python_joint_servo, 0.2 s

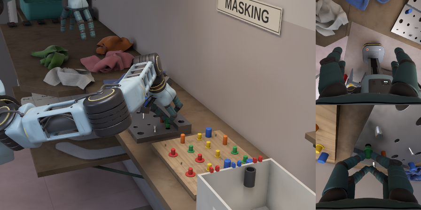R joints 129 62 -120 104 -87 64 121, 564 -287 62, 49 8 -87, -17 99 0, 6, tips 19 -11 131, 19 11 131, -19 7 131, -19 -4 130. L joints 148 5 -134 51 -27 106 -59, 486 103 272, 0 0 -100, 0 -100 0, 112, tips 19 66 131, 19 -66 131, -19 -66 131, -19 66 131. Torso joints 474. Base. Camera -342 -1242 667, 61 68 -40, 75 -67 0
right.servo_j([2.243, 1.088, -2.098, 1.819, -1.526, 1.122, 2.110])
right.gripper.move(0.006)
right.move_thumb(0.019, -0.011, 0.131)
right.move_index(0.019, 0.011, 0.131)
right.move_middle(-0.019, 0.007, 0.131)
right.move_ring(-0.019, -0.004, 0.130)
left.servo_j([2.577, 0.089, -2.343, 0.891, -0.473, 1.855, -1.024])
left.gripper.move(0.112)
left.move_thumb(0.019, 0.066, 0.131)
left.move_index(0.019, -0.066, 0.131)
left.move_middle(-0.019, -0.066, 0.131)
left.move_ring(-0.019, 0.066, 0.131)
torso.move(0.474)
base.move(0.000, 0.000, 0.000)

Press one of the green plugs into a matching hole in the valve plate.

right.servo_j([2.240, 1.089, -2.099, 1.819, -1.528, 1.117, 2.109])
right.gripper.move(0.000)
right.move_thumb(0.019, 0.000, 0.126)
right.move_index(0.019, -0.007, 0.123)
right.move_middle(-0.019, -0.010, 0.122)
right.move_ring(-0.019, 0.012, 0.122)
